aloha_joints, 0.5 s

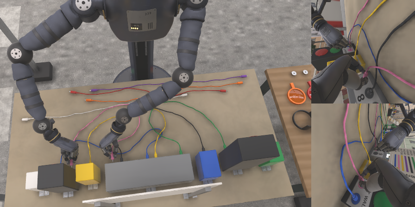R joints 65 63 -99 73 -21 24 23, 613 -390 51, 74 -9 -66, 1 99 -13, 1, tips 11 36 124, 16 59 126, 7 45 63, -10 43 56, -22 41 51. L joints 60 -9 -93 56 21 -35 -12, 610 -198 50, 74 12 -66, -3 99 14, 2, tips 14 -35 124, 16 -58 125, 7 -45 62, -10 -43 55, -22 -42 50. Torso joints 770. Base. Camera 867 -47 1274, -38 6 -92, 11 99 2
[1.050, -0.155, -1.623, 0.983, 0.363, -0.618, -0.208, 0.02, 0.014, -0.035, 0.124, 0.016, -0.058, 0.125, 0.007, -0.045, 0.062, -0.010, -0.043, 0.055, -0.022, -0.042, 0.050, 1.127, 1.097, -1.723, 1.282, -0.371, 0.413, 0.403, 0.01, 0.011, 0.036, 0.124, 0.016, 0.059, 0.126, 0.007, 0.045, 0.063, -0.010, 0.043, 0.056, -0.022, 0.041, 0.051, 0.770, 0.000, 0.000, 0.000]

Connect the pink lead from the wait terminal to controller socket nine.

[1.079, -0.162, -1.641, 0.943, 0.478, -0.577, -0.289, 0.00, 0.017, -0.045, 0.121, 0.018, -0.050, 0.123, 0.007, -0.045, 0.062, -0.010, -0.043, 0.055, -0.022, -0.042, 0.050, 1.213, 1.071, -1.829, 1.283, -0.410, 0.353, 0.560, 0.00, 0.013, 0.049, 0.120, 0.018, 0.047, 0.122, 0.007, 0.045, 0.063, -0.011, 0.043, 0.055, -0.021, 0.041, 0.051, 0.771, 0.000, 0.000, 0.000]
